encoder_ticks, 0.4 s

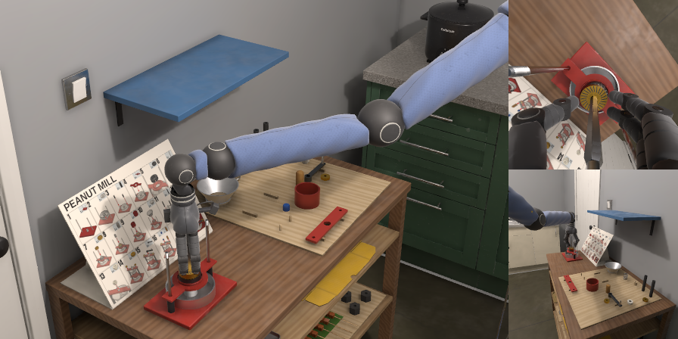R joints 54 1 0 36 -8 -91 -74, 1070 -253 927, -2 -1 -100, 17 99 -1, 49, tips 0 -36 177, 15 36 178, -15 35 178. Torso joints 918. Base. Camera 1410 1324 2129, -27 -82 -51, -95 32 -1
2667,2064,2052,2463,1957,1007,1209,49,0,-36,177,15,36,178,-15,35,178,918,0,0,2048

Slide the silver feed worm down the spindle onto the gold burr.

2671,2060,2069,2555,1941,909,1217,64,0,-44,177,15,43,178,-15,42,178,918,0,0,2048
